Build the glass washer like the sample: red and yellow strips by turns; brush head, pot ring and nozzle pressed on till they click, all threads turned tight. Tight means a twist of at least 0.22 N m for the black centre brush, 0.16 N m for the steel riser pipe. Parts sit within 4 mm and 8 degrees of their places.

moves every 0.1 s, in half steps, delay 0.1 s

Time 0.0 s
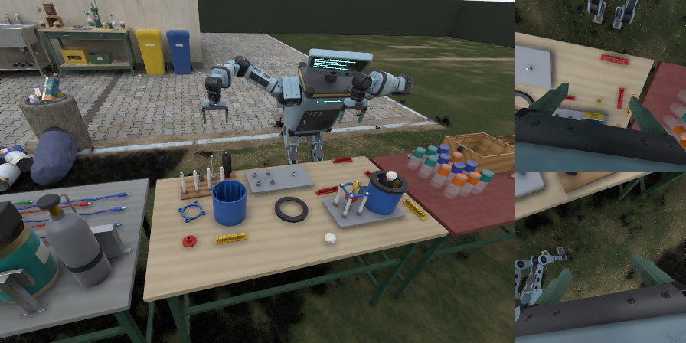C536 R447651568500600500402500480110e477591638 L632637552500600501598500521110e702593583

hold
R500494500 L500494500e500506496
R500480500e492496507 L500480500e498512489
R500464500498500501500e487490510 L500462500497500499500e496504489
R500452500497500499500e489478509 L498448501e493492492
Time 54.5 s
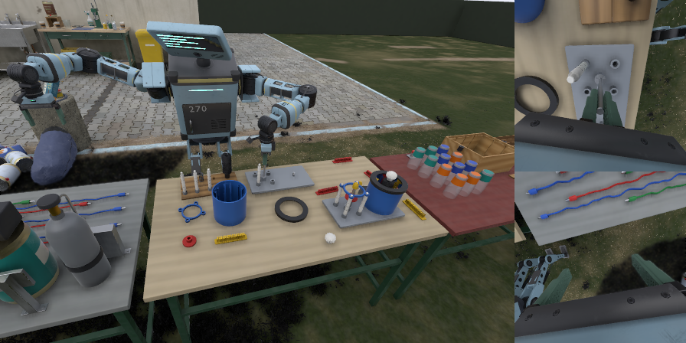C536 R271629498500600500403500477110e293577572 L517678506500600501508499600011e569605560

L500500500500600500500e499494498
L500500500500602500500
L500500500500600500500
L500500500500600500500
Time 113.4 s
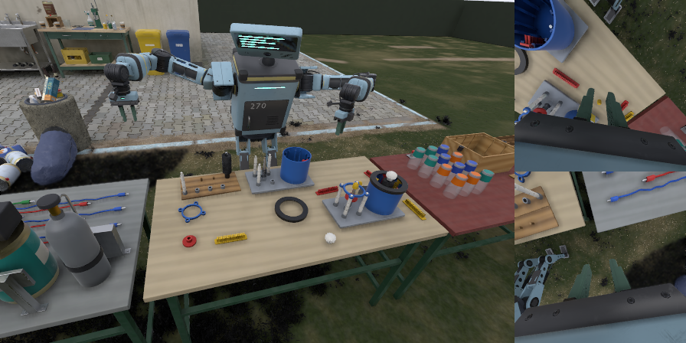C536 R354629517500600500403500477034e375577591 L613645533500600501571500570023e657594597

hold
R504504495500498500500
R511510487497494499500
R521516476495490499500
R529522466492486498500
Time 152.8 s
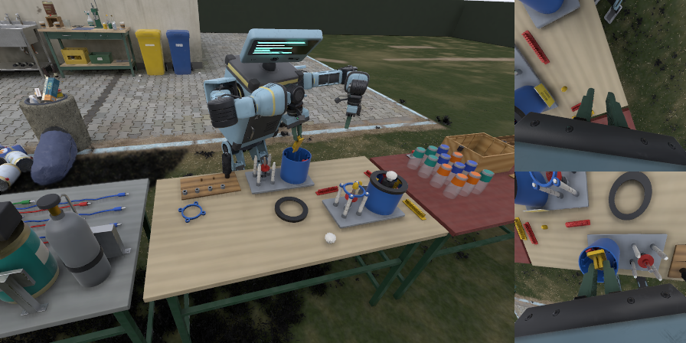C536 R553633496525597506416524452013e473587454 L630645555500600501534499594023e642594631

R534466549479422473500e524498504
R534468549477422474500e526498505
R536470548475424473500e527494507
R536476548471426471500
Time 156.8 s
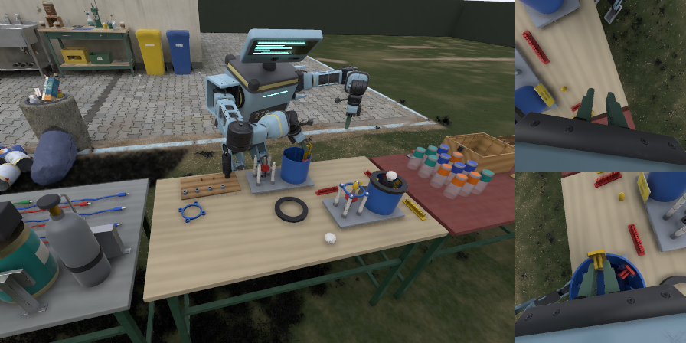C536 R570664519554583514524500403013e488612456 L630645555500600501534499594023e642594631

R500560500
R500542500
R500524500
hold
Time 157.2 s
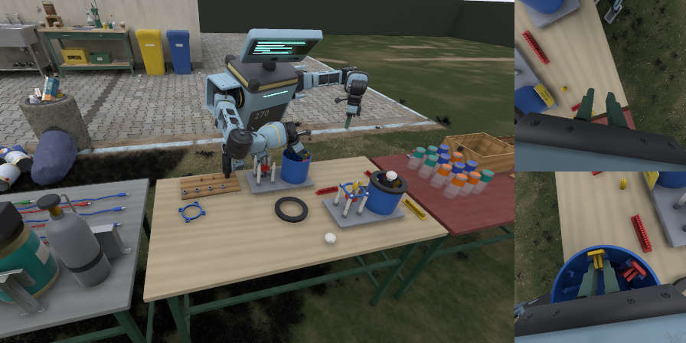C536 R570676519554583514524500403013e487621457 L630645555500600501534499594023e642594631

hold
hold
R500500500500500500510 L500500500500500500509
hold
hold
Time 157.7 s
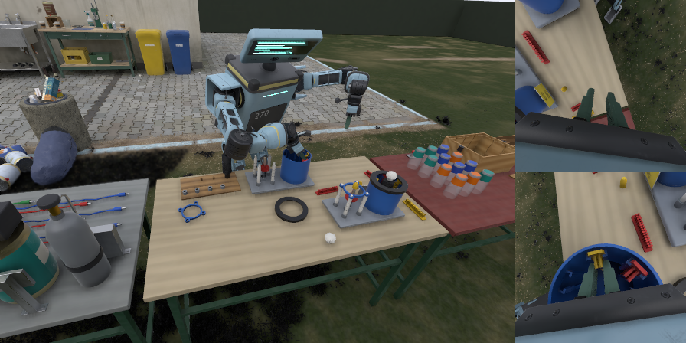C536 R570677519554583513524500403014e487622457 L630645555500600501534499594027e642594631

hold
R500484500 L507508496496490498500
R500458500 L521524488488470496500
R493442492501504502500 L535538481479448496500
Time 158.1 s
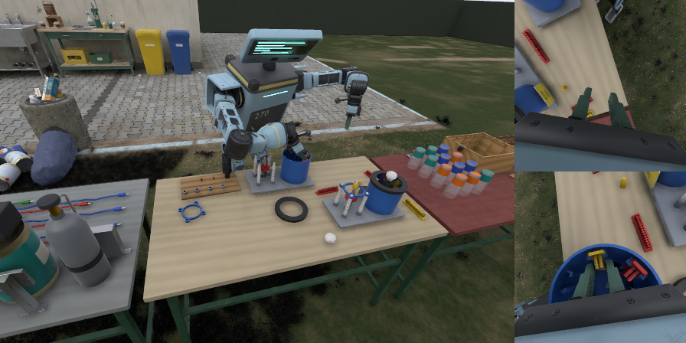C536 R570675519554583514524500403023e487621457 L631645554500600500531500595032e642595631

R481438481504508507500e483446487 L547550477470432497500
R463444457506514513500 L552558473464422498500
R440454431508522521500 L552558471462420502500
R422464414509528527500 L552558471459422506500
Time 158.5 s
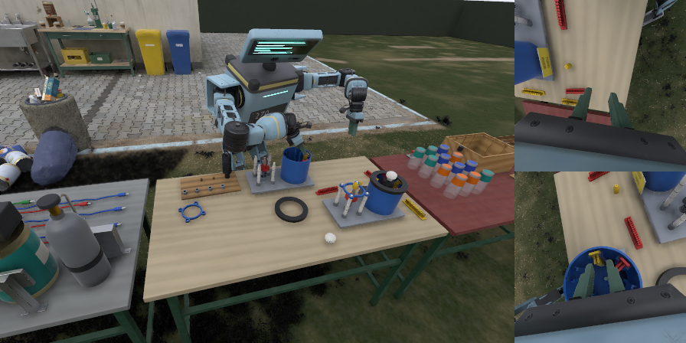C536 R566663514551585512518503402023e483610454 L640656549507598481484520597032e641600637

R416470408509532527500 L554556470457424510500
R416474408508532528500 L552556471455426515500e494520518
R416478408506534529500 L552554471454428521500e496518512
R417478405505536527500 L555554471452432524500
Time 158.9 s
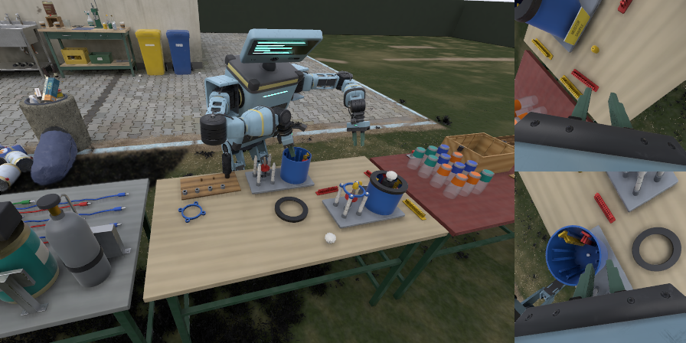C536 R548655495536593509494512401023e462602452 L652669543518590459433541562032e640606642

R416476403502536527500 L555556471449434528500
R416478408501534525500e431480514 L552554473449438531500
R424478417500532523500 L546548475451446532500
R429480421499530522500 L544548476453452531500
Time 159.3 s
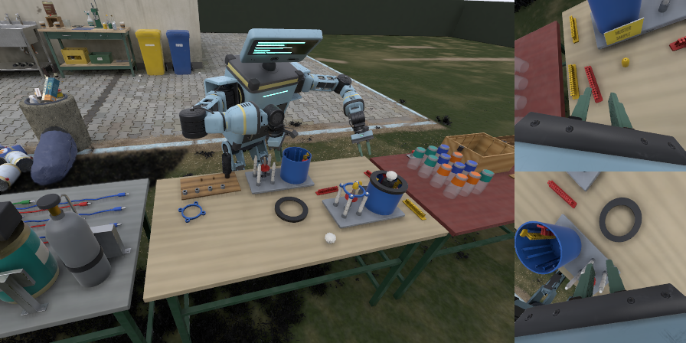C536 R529650475519598505466511407023e444598454 L663681537526576440407537506032e639612642

R435482427498528520500 L543550479456458531500
R442484435497526518500 L537552480459464529500
R454486446498520515500 L527548486470474523500
R467490461497514511500 L515542493482486513500
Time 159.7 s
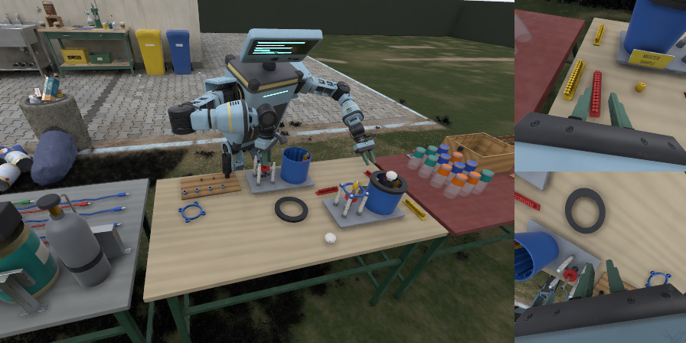C536 R514646460505600501446504416023e435597457 L672692532532561427406509467032e638623639

R480494479497508507500 L510524497491492505500
hold
hold
hold
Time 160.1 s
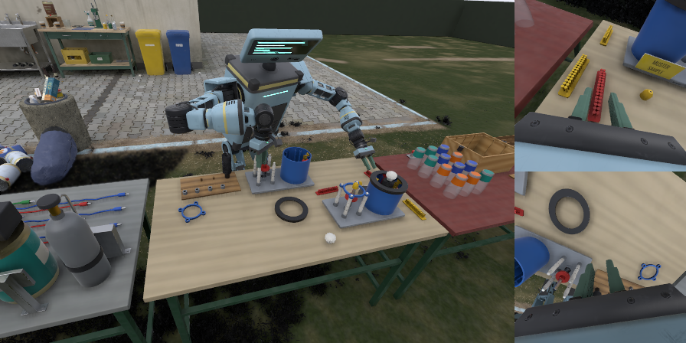C536 R510644455500600500440500420023e433596458 L674698531533557425409500459032e637630638

hold
L498516501
L498532504498502501500e487532501
L499536503
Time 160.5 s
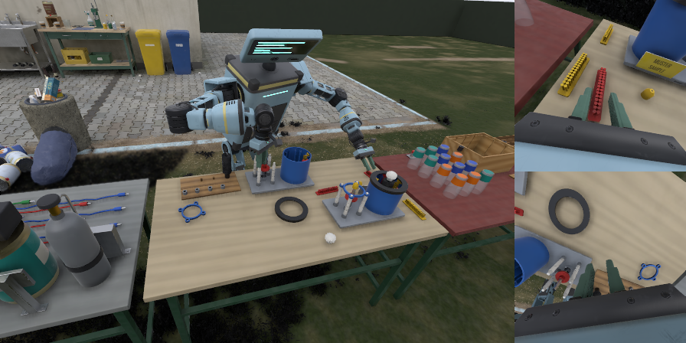C536 R510644455500600500440500420023e433596458 L674700532533557425408500460032e636631638

L501528502
L500514500
hold
hold
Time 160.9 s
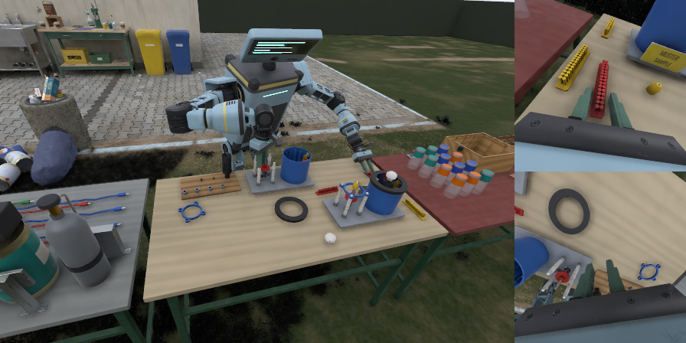C536 R510644455500600500440500420023e433596458 L674705532533556424408500460032e634636638

L500500500500500500476
hold
hold
hold
hold
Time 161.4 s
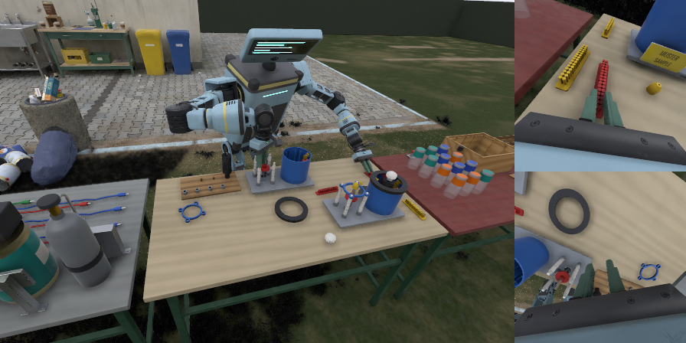C536 R510644455500600500440500420023e433596458 L674705532533556424408500460013e634636638

hold
L498470501500498500504
L496436500e505474523
L485410498501498506500e508458528
Re498494501 L466396495502498515500
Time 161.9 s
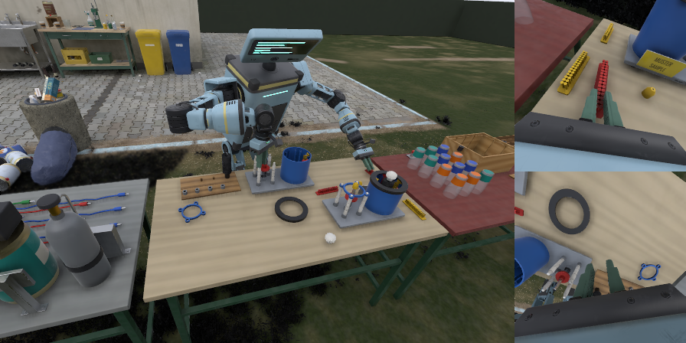C536 R510644455500600500440500420023e434596458 L674698532534557425409500459013e635634640

L445396491504494526500
L424410490506490534500
L403428486509486541500
L392442483512484547500
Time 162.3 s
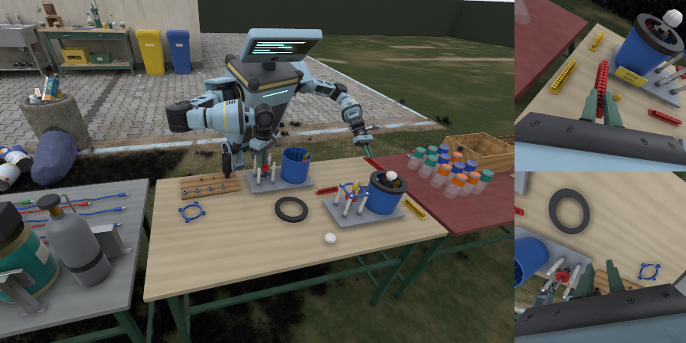C536 R510644455500600500440500420023e433596458 L662677530527564428412485454013e637623644

L389452483513482548500
L385454480514480550500
L384456481516478549500
L384456481517476548500e516506434
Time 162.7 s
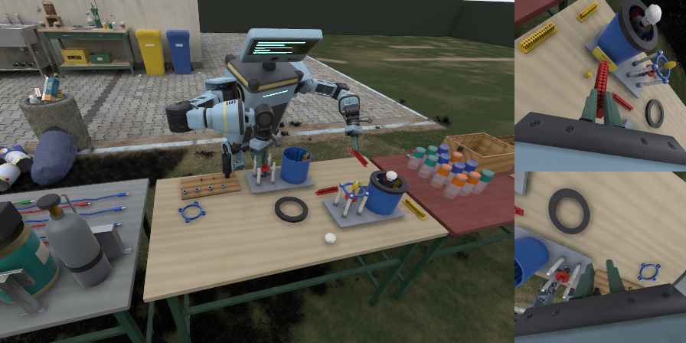C536 R510644455500600500440500420023e433596458 L638665527510578438429462440013e639622638

L384456481519476547500e515504423
L384456481521476546500e511506414
L384454481521476543500e507504407
L382454482524474544500e503502400
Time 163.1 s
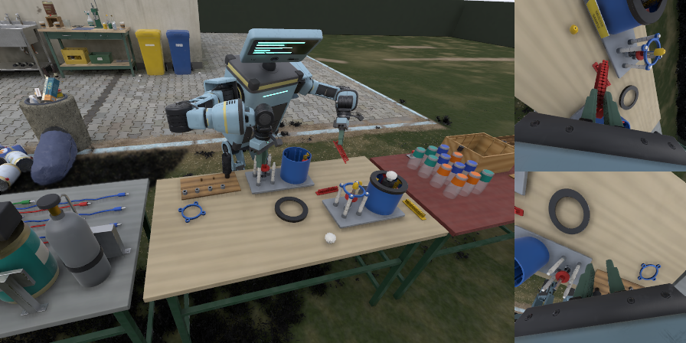C536 R510644455500600500440500420023e433596458 L612655523492586450458452423013e642624622

L382452482526474543500e496496397
L385452483527474540500
L385452483528474539500
L382454482531474540500e480482400
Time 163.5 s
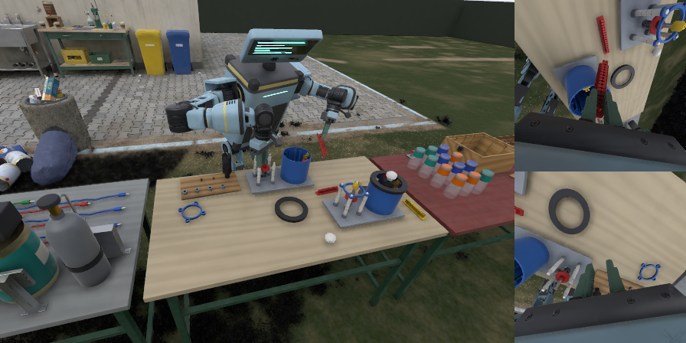C536 R510644455500600500440500420023e433596458 L586644520473589464488460409013e641623600

L382456482533474539500e473476404
L385466483533474536500
L398494487532478530500
L418522489526482524500
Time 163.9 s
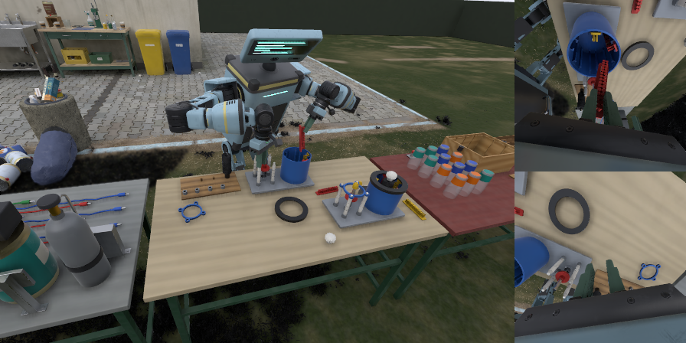C536 R510644455500600500440500420023e433596458 L560635516454586479515485402013e634619578

L453536491514488515500
L482536497506494506500
L496524500
hold
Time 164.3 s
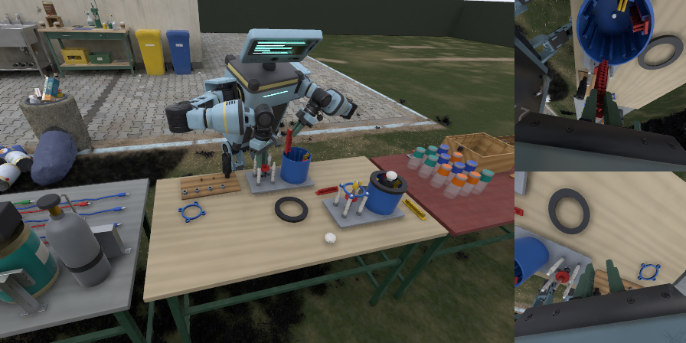C536 R510644455500600500440500420023e433596458 L548641515446583486526501403013e629625572

hold
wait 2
L502500499
L501502497500502500500
L501504495
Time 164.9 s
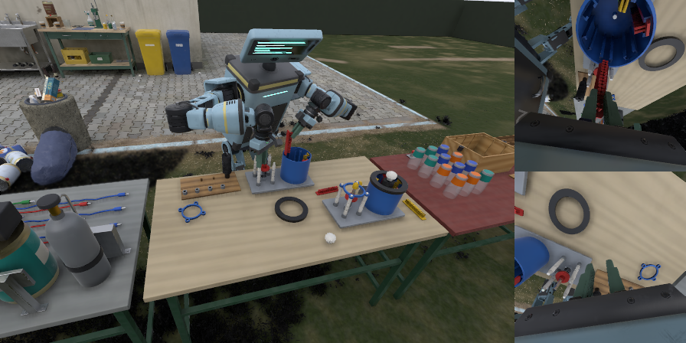C536 R510644455500600500440500420023e433596458 L548642515446583486526501403013e629625572

L501504495502500499500
L500504496502500499500
L499508498
L500510500
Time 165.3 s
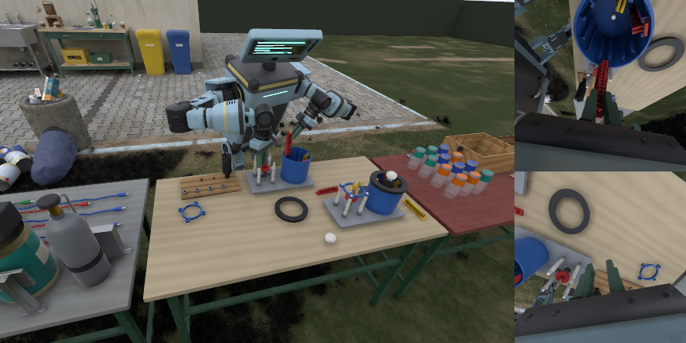C536 R510644455500600500440500420023e433596458 L548643514446583487525501403013e629625571

L500510500
L500510500
L500512500
L500510500
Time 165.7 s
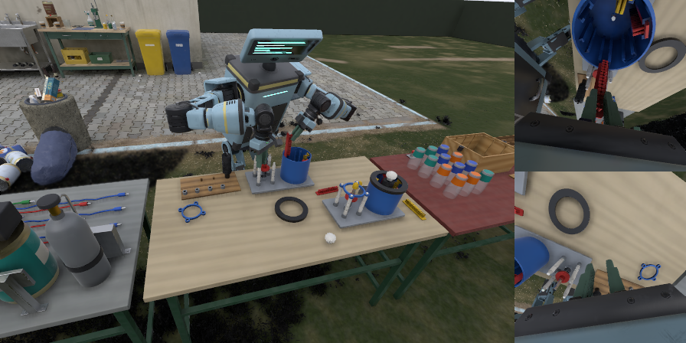C536 R510644455500600500440500420023e433596458 L548645514446583487525501403013e629627572

L500510500
L500512500
L500512500
L500508500
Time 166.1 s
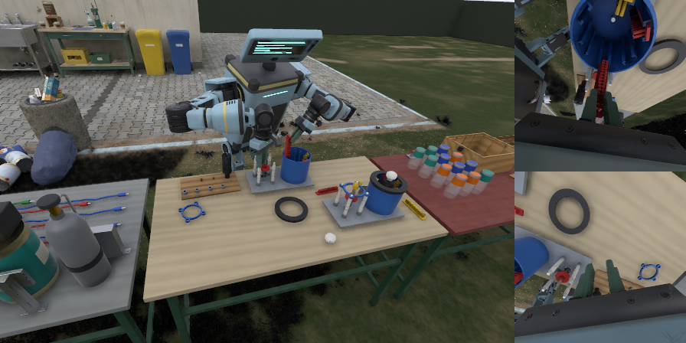C536 R510644455500600500440500420023e433596458 L548648514446583487525501403013e628628573

hold
hold
hold
L502528499
